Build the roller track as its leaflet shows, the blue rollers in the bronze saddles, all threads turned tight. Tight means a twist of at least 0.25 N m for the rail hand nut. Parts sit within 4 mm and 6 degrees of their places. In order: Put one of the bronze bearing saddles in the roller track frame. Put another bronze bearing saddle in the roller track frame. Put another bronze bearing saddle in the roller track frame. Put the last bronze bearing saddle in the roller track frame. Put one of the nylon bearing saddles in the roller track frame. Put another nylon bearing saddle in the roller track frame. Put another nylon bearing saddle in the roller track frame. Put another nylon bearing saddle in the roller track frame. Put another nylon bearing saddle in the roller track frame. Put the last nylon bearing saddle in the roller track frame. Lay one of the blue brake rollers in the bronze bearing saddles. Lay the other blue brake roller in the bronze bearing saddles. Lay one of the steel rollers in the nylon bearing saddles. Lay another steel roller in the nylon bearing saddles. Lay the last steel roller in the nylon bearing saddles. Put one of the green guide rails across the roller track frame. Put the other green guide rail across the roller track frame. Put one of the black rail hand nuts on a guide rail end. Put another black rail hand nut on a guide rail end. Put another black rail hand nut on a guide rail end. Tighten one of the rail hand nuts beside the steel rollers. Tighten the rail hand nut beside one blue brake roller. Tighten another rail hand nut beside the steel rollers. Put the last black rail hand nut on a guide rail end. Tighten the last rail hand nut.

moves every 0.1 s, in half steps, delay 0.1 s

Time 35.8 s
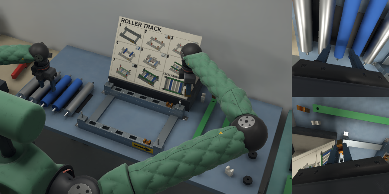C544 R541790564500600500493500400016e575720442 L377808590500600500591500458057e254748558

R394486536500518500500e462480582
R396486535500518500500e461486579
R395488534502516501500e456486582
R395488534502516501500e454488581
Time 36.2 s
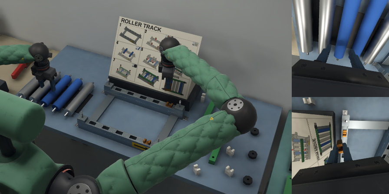C544 R519788572501600500480500402016e568715456 L377808590500600500591500458057e254747558

R398486536502518501500e449486581
R396488535500518500500
R395494534500518500500
R402516533502518501500
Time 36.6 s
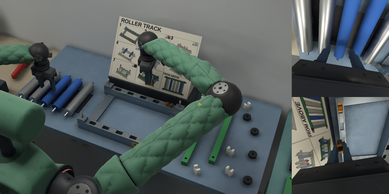C544 R497786580501600500468500405016e559711471 L377808590500600500591500458057e254747558

R416540530502516501500e450516575
R441566520501510503500e464530561
R469578509e478542547
R489572500
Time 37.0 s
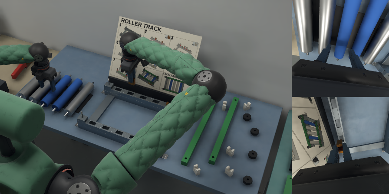C544 R479794587501600500458501409016e549712484 L377808590500600500591500458057e255747558

R499552497500500500500
R501524496
R500508496
hold
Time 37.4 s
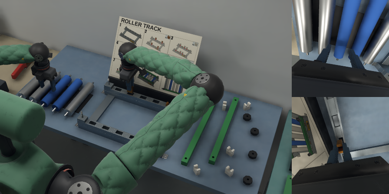C544 R477806587500600500457500410016e549718487 L377808590500600500591500458057e255747558

hold
hold
hold
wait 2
R504496495
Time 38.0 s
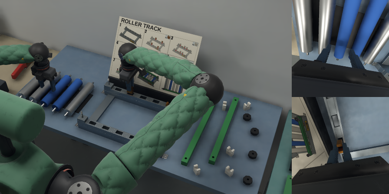C544 R477807587500600500457500410016e549718487 L377808590500600500591500458057e255747558

hold
hold
hold
hold
R500500496
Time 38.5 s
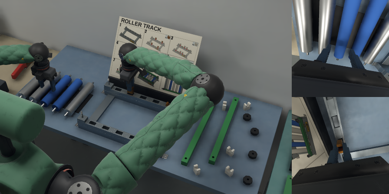C544 R477807587500600500457500410016e549718487 L377808590500600500591500458057e255747558

R498504493
R500506494
R501506496
R501506498
